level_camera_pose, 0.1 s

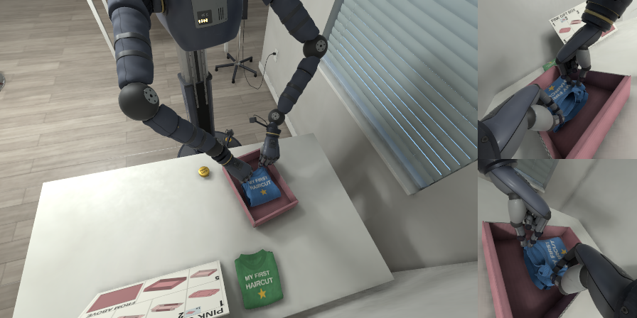R 67 837 431, 15 99 -2, 90 -14 -41, 0, tips 16 41 122, 17 55 124, 7 45 63, -11 43 56, -22 42 51. L 139 843 500, -24 94 -24, -4 24 97, 0, tips 15 -40 125, 16 -54 126, 6 -45 63, -10 -43 56, -22 -42 51. Base. Camera 1677, 4 85 53, 100 -5 0
R517709358515599498590486459000t500500500i500500500m500500500r500500500l500500500 L535711375476594476496524597000t500500500i500500500m500500500r500500500l500500500 B500500500

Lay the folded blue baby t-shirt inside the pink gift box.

R516710358514599497588486456000t501510496i502489495 Lt502479491i504521491l501501500
